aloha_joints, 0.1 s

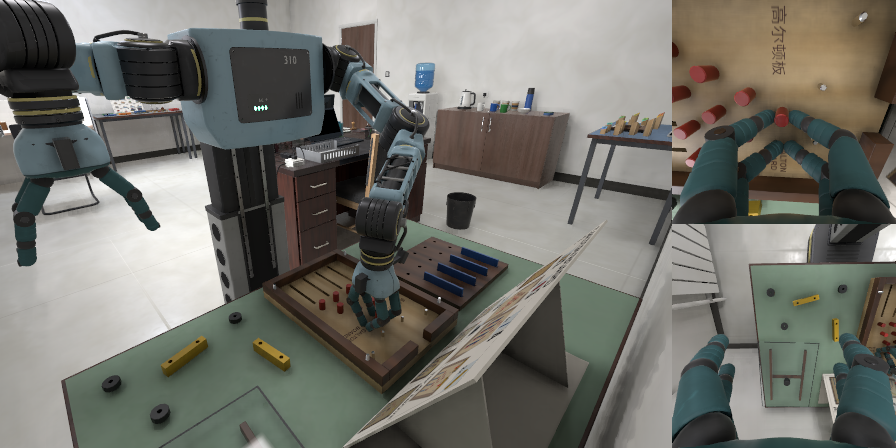R joints 83 111 -77 134 96 -93 -67, 290 -410 1079, 0 0 -100, 0 100 0, 112, tips 19 -66 131, 19 66 131, -19 66 131, -19 -66 131. L joints 60 1 -93 61 67 -76 -115, 444 -36 813, -5 1 -100, 100 2 -5, 12, tips 19 12 130, 19 -16 131, -19 -8 128, -19 8 129. Torso joints 780. Base. Camera 786 -434 1256, -68 61 -41, 67 74 -2
[1.050, 0.017, -1.615, 1.072, 1.161, -1.318, -2.005, 0.11, 0.019, 0.012, 0.130, 0.019, -0.016, 0.131, -0.019, -0.008, 0.128, -0.019, 0.008, 0.129, 1.442, 1.942, -1.344, 2.339, 1.677, -1.616, -1.166, 1.00, 0.019, -0.066, 0.131, 0.019, 0.066, 0.131, -0.019, 0.066, 0.131, -0.019, -0.066, 0.131, 0.780, 0.000, 0.000, 0.000]

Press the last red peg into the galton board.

[1.054, 0.031, -1.611, 1.099, 1.161, -1.323, -1.996, 0.29, 0.019, 0.025, 0.131, 0.019, -0.026, 0.131, -0.019, -0.020, 0.130, -0.019, 0.020, 0.131, 1.443, 1.944, -1.344, 2.342, 1.677, -1.616, -1.166, 1.00, 0.019, -0.066, 0.131, 0.019, 0.066, 0.131, -0.019, 0.066, 0.131, -0.019, -0.066, 0.131, 0.780, 0.000, 0.000, 0.000]
